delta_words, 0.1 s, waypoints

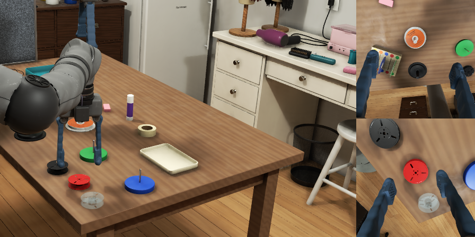R -199 607 1207, 0 100 -1, 96 0 29, 72. L -241 404 1581, 0 100 0, 35 0 -94, 124. Camera 680, 3 37 93, 100 -7 0

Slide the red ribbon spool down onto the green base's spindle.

R down 29 cw 1 L right 0
